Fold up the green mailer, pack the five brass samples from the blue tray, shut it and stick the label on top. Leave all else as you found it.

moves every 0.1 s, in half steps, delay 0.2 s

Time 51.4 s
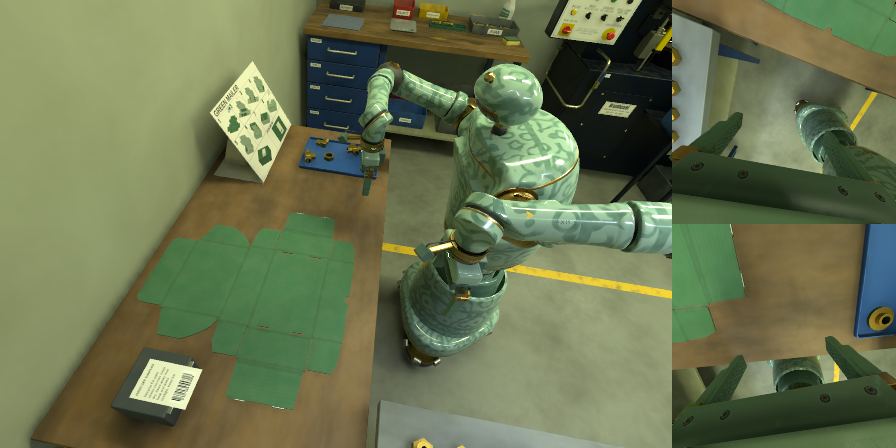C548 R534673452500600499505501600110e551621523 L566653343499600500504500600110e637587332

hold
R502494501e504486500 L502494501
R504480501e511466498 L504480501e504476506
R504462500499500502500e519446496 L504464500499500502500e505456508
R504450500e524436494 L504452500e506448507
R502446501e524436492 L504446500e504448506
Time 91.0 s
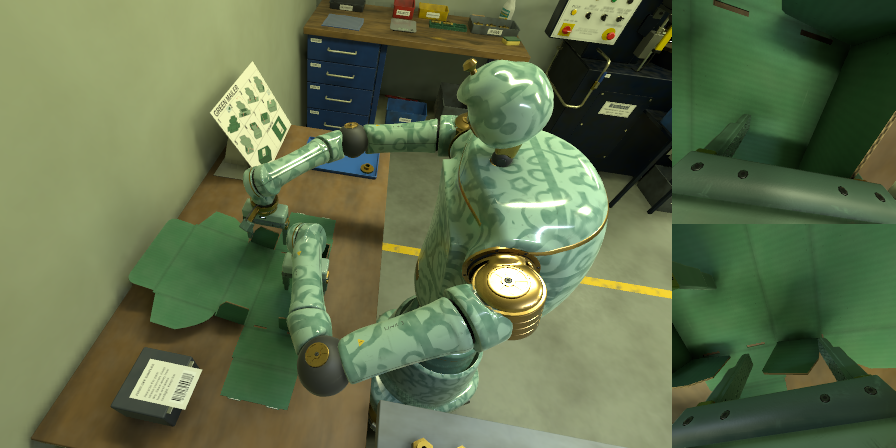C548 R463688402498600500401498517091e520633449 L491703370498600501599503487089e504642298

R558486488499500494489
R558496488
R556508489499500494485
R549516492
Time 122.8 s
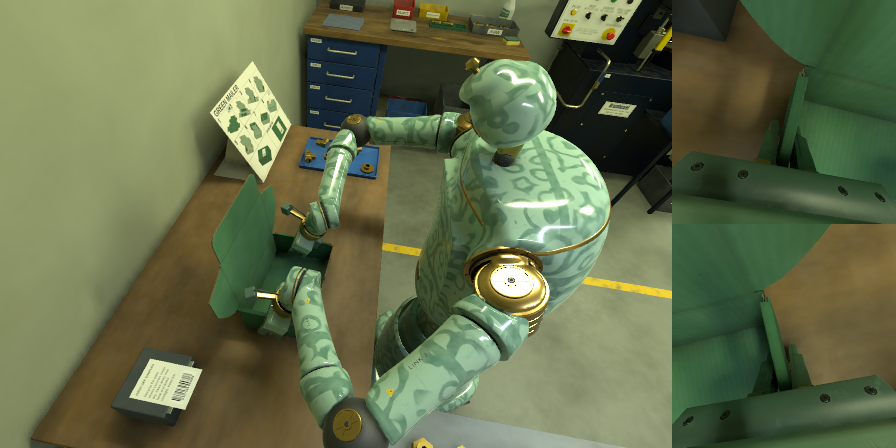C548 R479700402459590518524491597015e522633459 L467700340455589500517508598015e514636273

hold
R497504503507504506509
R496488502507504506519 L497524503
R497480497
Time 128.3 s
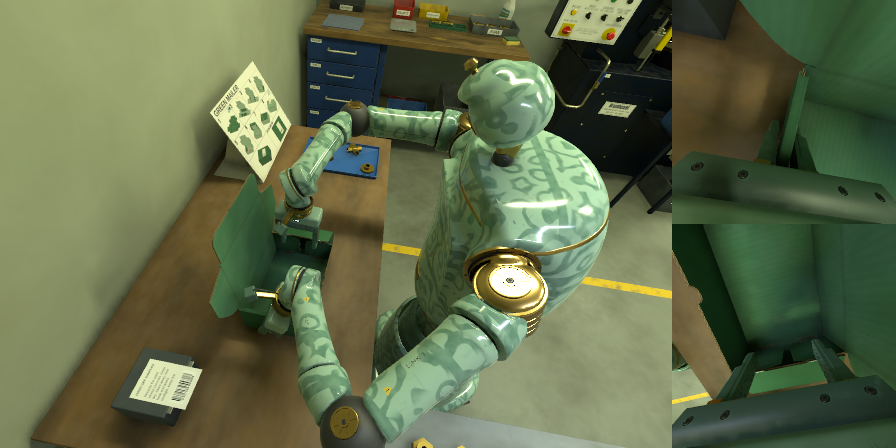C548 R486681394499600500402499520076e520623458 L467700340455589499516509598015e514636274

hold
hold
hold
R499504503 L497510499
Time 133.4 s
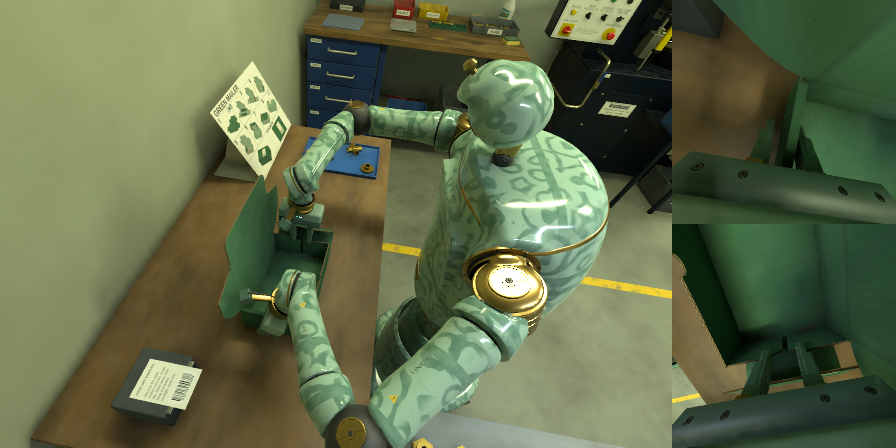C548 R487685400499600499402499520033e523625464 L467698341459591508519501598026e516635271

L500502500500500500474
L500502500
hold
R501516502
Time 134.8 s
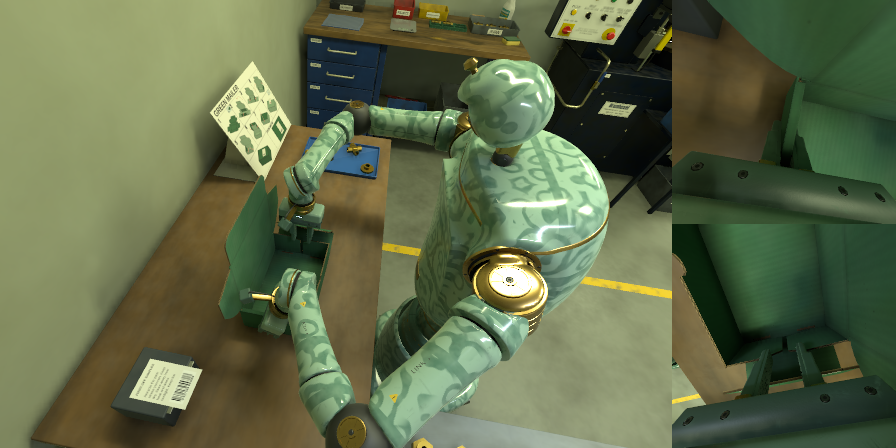C548 R487685400499600499402499520034e523625464 L467698341459591508519500598009e516635271

R506466499
R505464502
R507462501499504498500
R508464503489530500500
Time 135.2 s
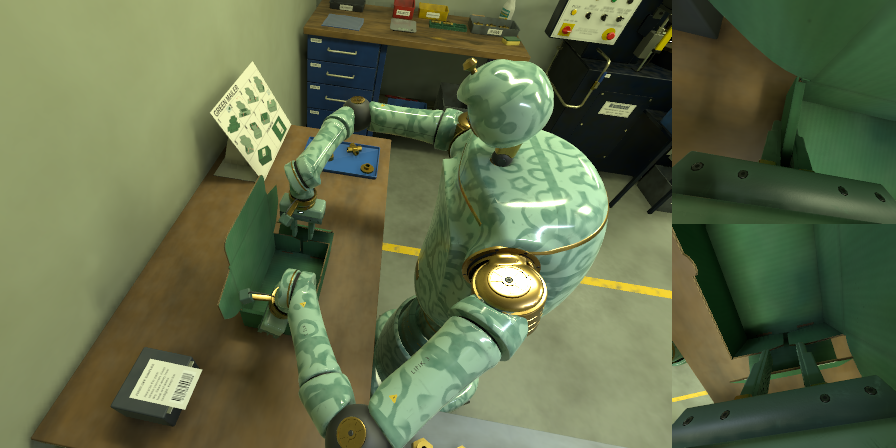C548 R488680400499600499402499520034e522622465 L467698341459591508519500598009e516635270

R505466507479556502500
R505470517474568505500
R502478525473570503532
R496492530473570503500
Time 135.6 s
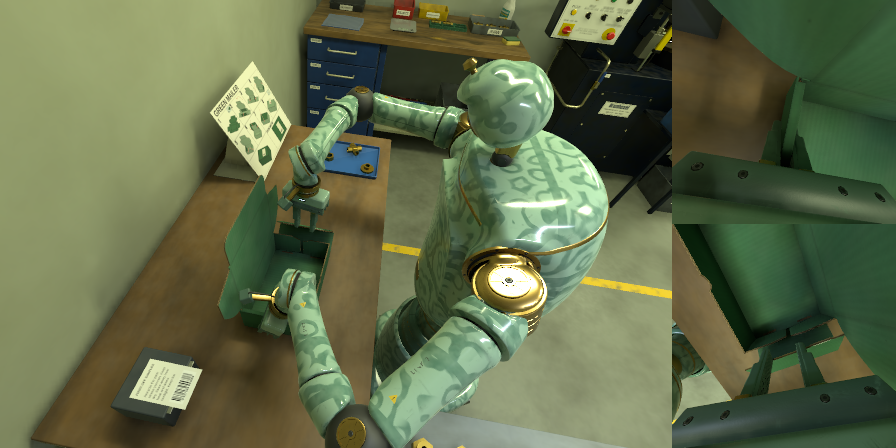C548 R489672401497600491409501541034e525617470 L467698341459591508519500598009e516635270

R488504532473570503500
R481514528473570503500e537530549
R477518523473568503500
R476520519474568505500
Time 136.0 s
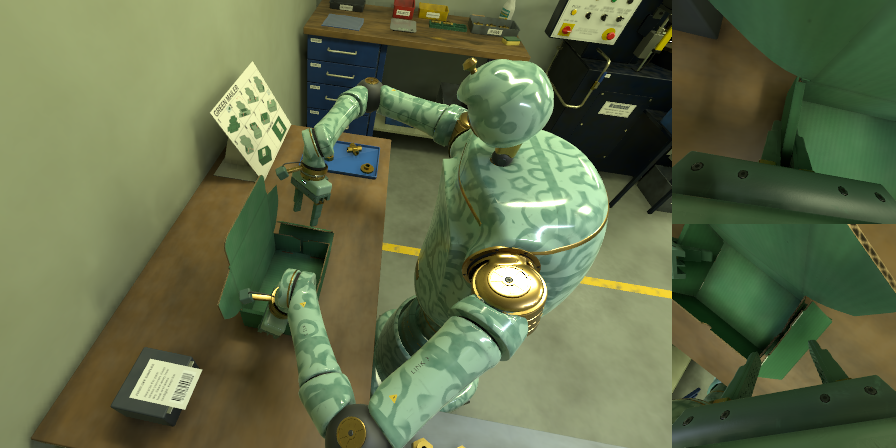C548 R488669408485596476442511581066e533617483 L467698341459591508519500598009e516635270

R476522515474568505500
R476526510477554503500
R478530510486538502500
R483530505492520501500
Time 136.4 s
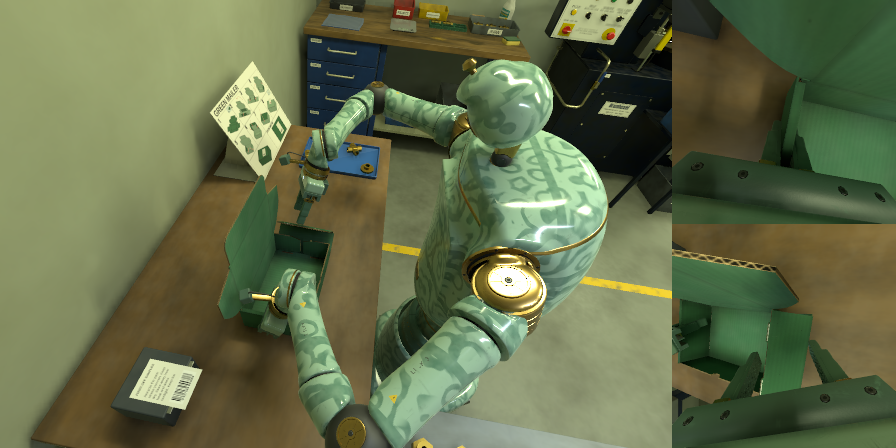C548 R483674412467590470489528595066e539624490 L467698341459591508519500598009e516635270

R486528497497506503500
R485524471498500510500
R484520444498498516500
R485516435498498516500
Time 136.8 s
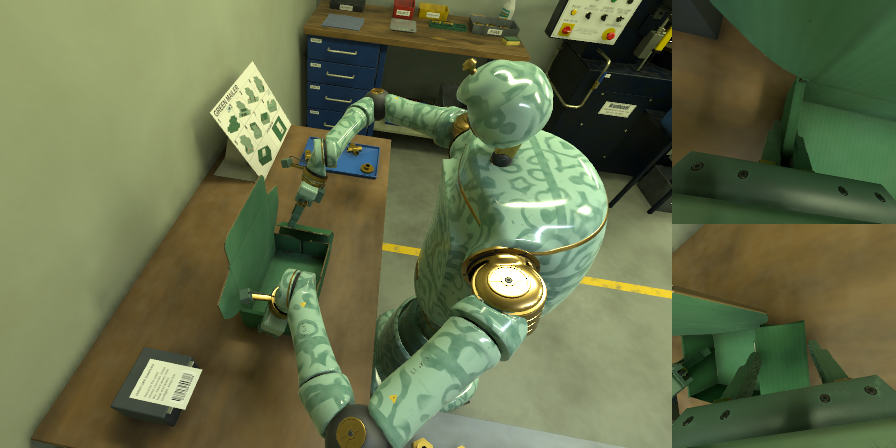C548 R479680413460587469506536593066e540629491 L467698341459591508519500598009e516635270

R489514439501498513500
R495526448511504504500
R499536457518510496500
R504546468520512491500
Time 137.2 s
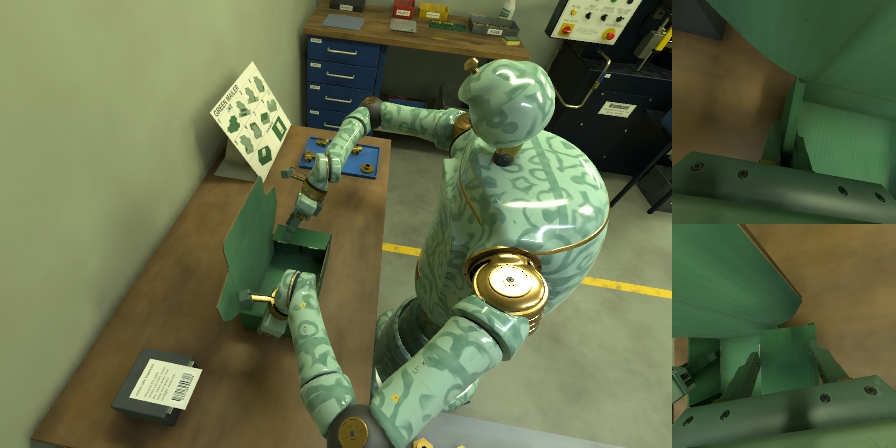C548 R476681404451582471501534594067e535633484 L467698340458591507518501598009e516635270

R496502500500500500500 L497502499500500500500
R496502502
hold
hold
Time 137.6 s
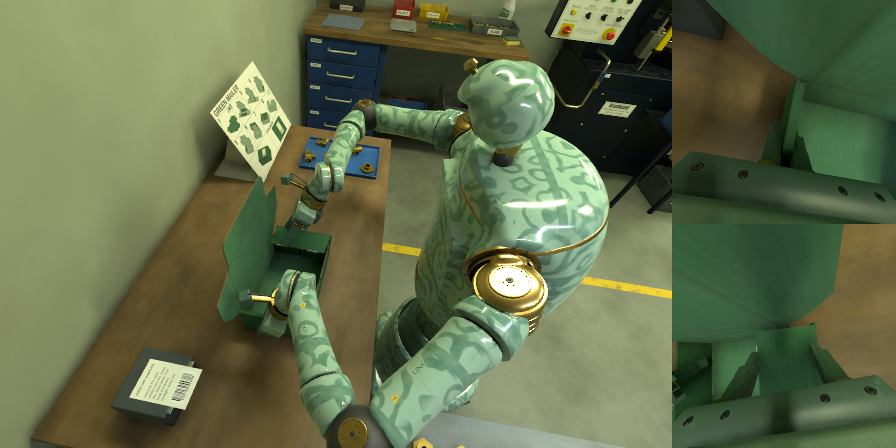C548 R475682401449584483505522597066e530630477 L467698340458591507518501598009e516635270

hold
R508498509484494494510 L501506502
R514490522473488488514 L501508502
R512498538472486490500
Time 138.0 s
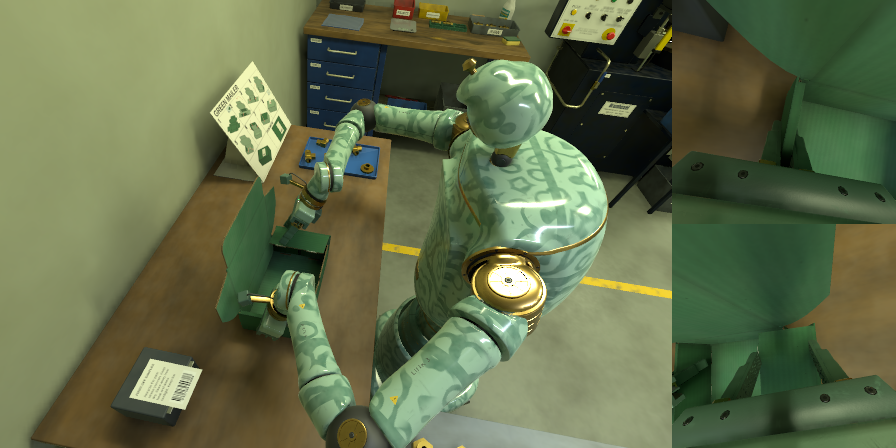C548 R474681401448584483505523597066e530631478 L466698340458591507518501598009e516635270

R509512542477488492500
R505524526485494496500
R499528503
R495522474501500502500
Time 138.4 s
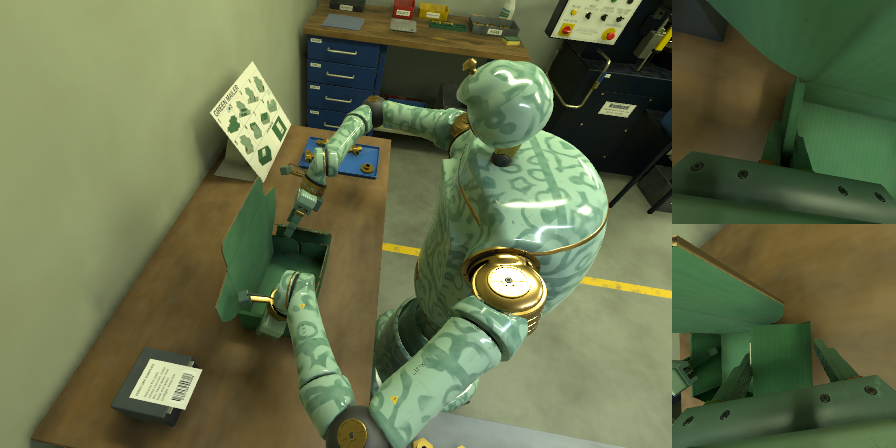C548 R477682408456582463499540591081e540633489 L466698340458591507518501598009e516635270

R491510454502500506492
R494502450507502506500
R496508445511502504490
R499518444513504499490
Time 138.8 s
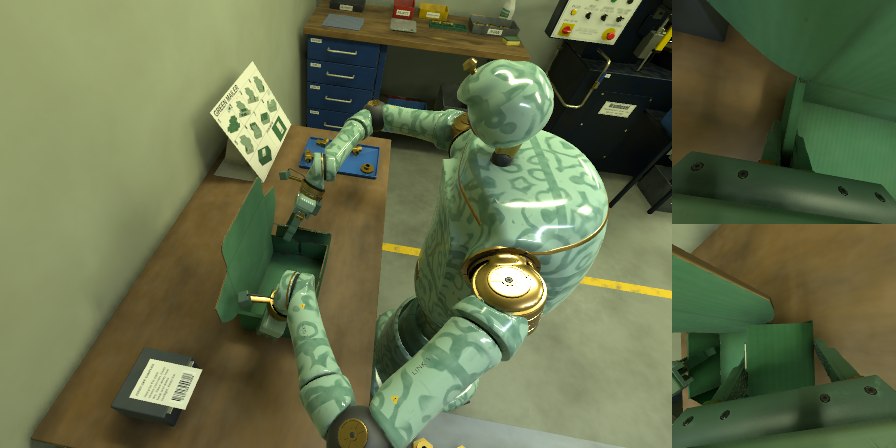C548 R475685406454581463499541591081e539636487 L466698339458591506518501598009e516635270

R503528446517506495490
R508540459520508491500
R514550477521510489500
R516554491523510488500
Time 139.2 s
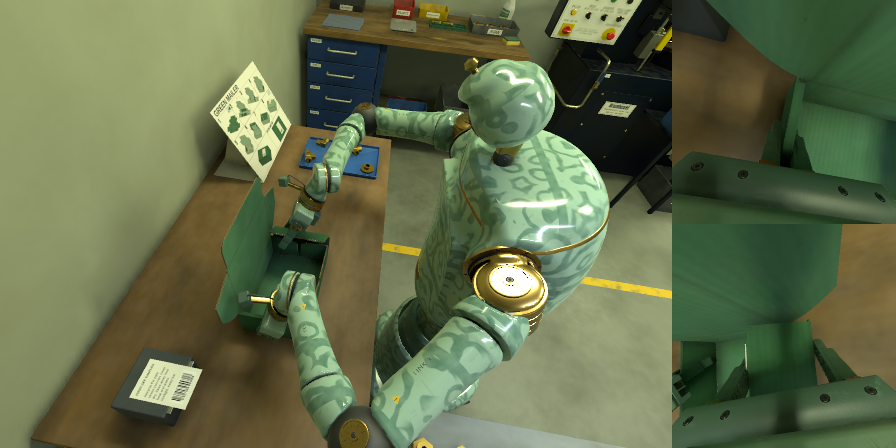C548 R474683398450584481506525597078e529633475 L466698339458590506518501598009e516635270

R517554495519510488500
R516552502515510489500
R516548506514512492500
R515548504509514492500
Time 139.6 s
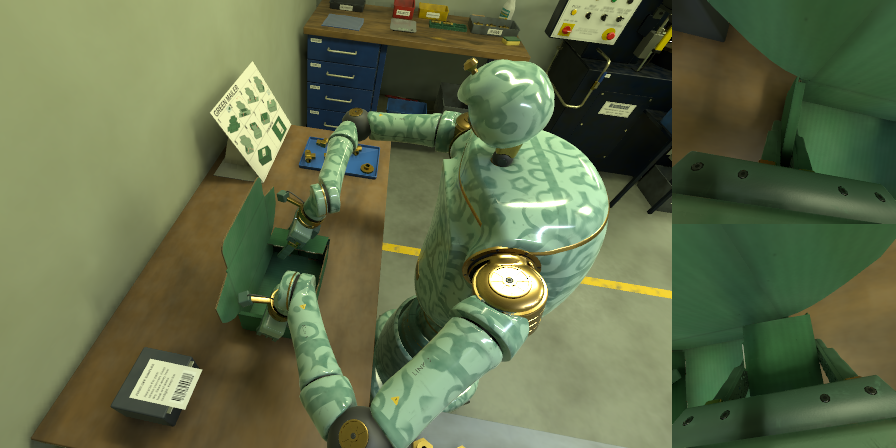C548 R475689397453588505516503599079e523631463 L466698339458590507518501598009e516635270

R512544503506512493500
R510544502
R509548505496510495500
R498502501500500500500 L497502499500500500500
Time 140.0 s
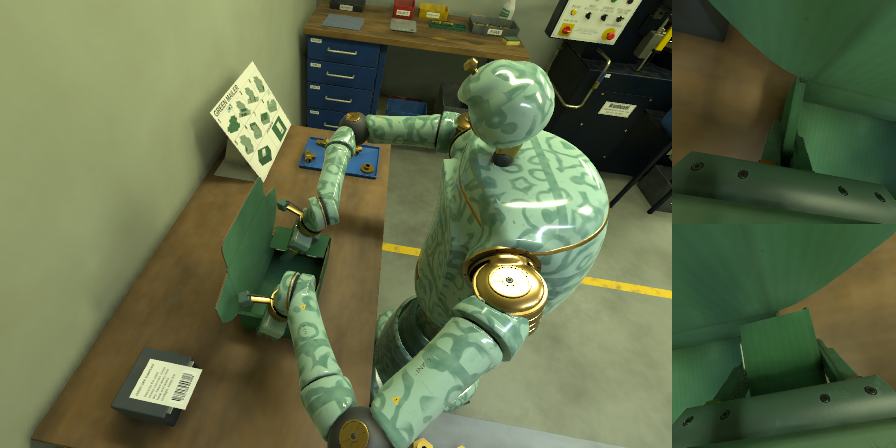C548 R476692400456588519520489597079e521630457 L466698339458590507519501598009e516635270

L497502499
R496500500
R500500500500500500490
R500500500500500500490
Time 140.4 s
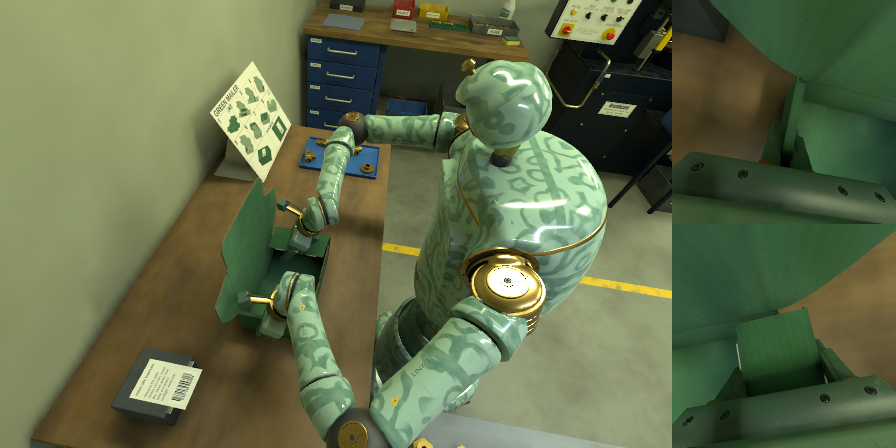C548 R476692400456588519520489597076e521630457 L466698339458590507518501598009e516635269

R500500500500500500514 L501502502500500500510
L501506502
R501488502496500500500 L500506500
R502458504484500503500
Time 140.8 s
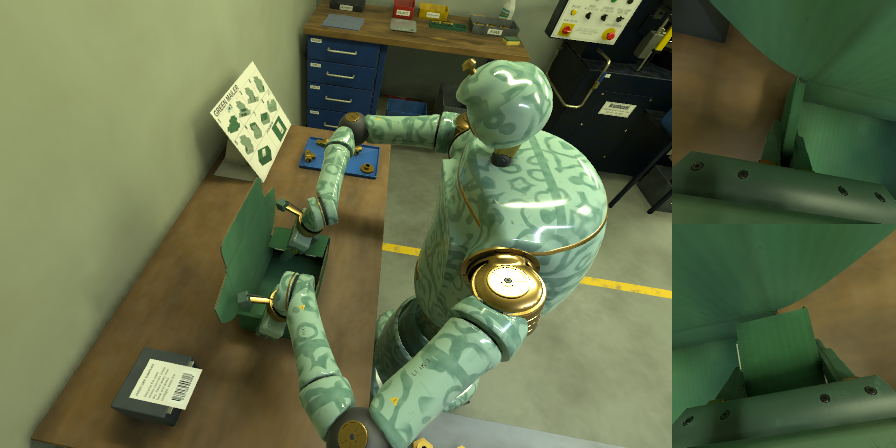C548 R476692400456588519519489597085e521630457 L466698339458590507518501598018e516635270

R503434507473498503500 L502500499
R502430510468492503500 L503500501500500500491
R503444518468486501476
R503470538468484501500 L500500500500500500497
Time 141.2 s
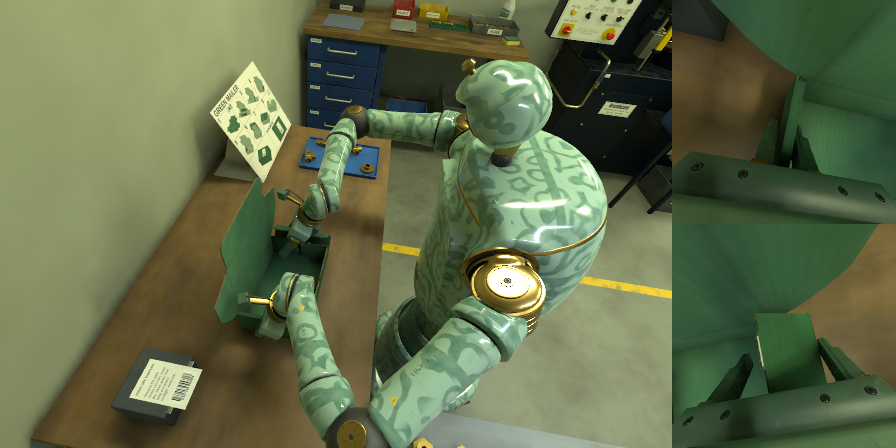C548 R476684400455589508519500598090e523627464 L466699339458590507518501598019e516636270

R504496550468484501483
R506516543466484502500 L500500500498500501495
R505532526466484502500 L500500500498500501495
R499542507468486503500
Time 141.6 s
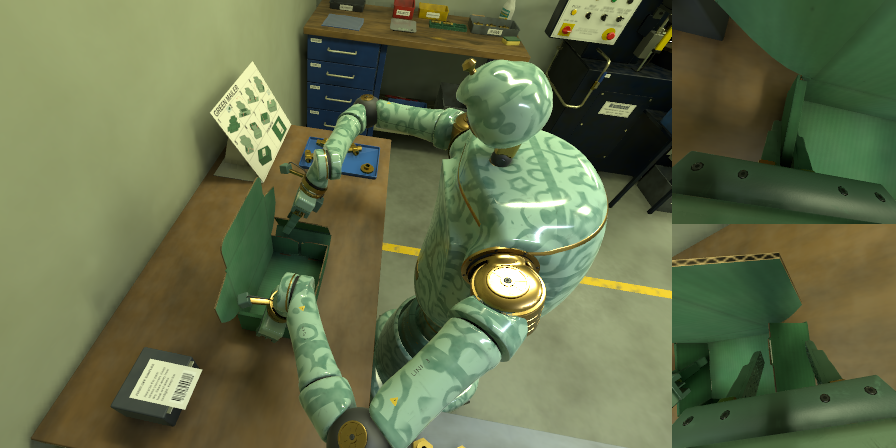C548 R477677408455587482508524597058e533630483 L466699339458590507518501598009e516636270

R495538489476490506500 L500500500500500500500
R492520471487494506500
R493508453497498503500
R492508442502500504500
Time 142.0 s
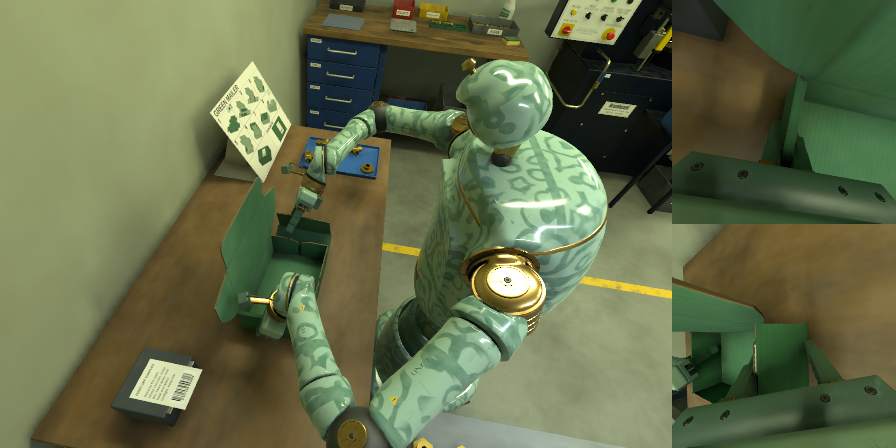C548 R476684410455579459497545589059e544639491 L465699339458590507518501598009e516635270

R493512440505502502500
R493516440511506500497
R498522444516508497500
R501534458522510495500
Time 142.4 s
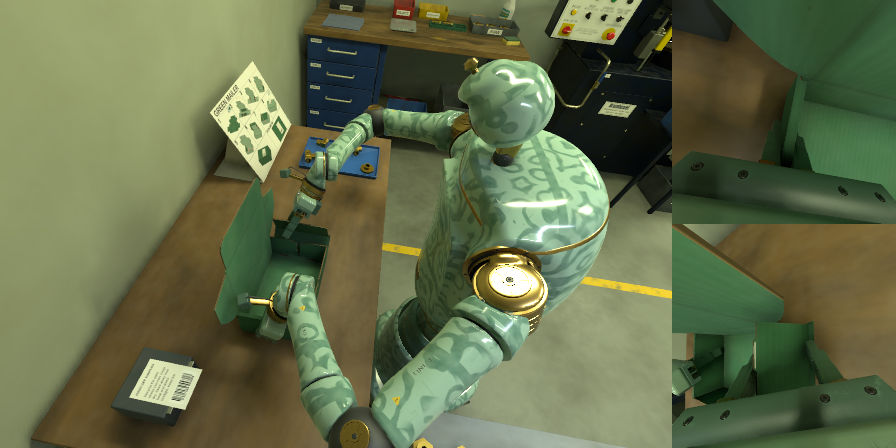C548 R475682404452580464498540592060e539639486 L466699338458590506517502598009e517635270

R506544469520512491500
R512552477519514489500
R516558482517514488496
R519564483512512488500
